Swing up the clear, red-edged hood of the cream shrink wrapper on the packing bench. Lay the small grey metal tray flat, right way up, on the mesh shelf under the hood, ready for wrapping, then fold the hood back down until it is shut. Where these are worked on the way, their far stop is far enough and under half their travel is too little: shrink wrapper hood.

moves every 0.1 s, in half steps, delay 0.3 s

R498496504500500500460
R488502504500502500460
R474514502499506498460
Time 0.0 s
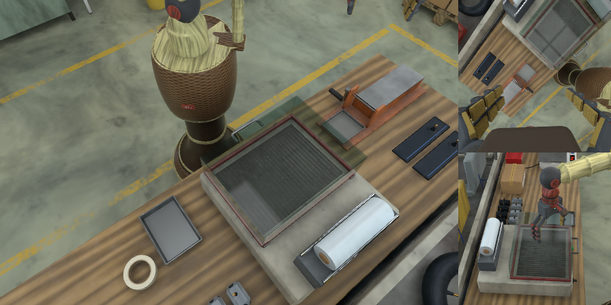C559 R597623426501600500401501516132e502557475

R452528499496510498500
R433538498496514498500
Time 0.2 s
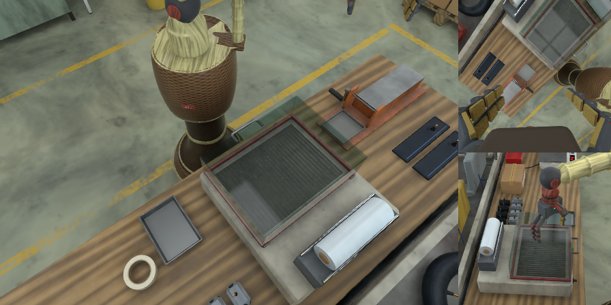C559 R596624426501600500402501518132e502556475

R420548497495518496460
R414556495495522496460
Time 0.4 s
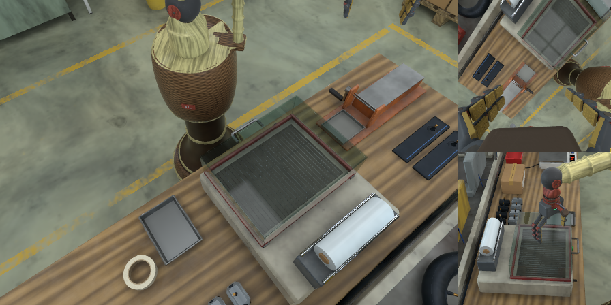C559 R590628426501600499402502522124e498554477

R409560496495522496460
R409560496495522496460
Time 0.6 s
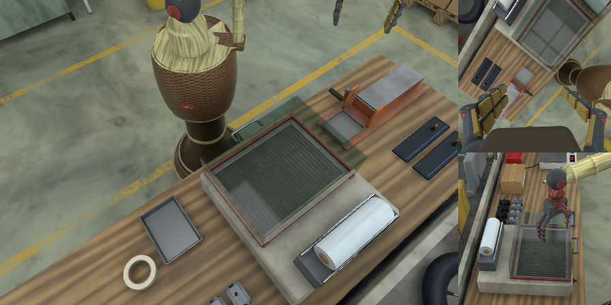C559 R581634425503600497404504529107e491551479

R409560496496522495460
R409558496496522495460
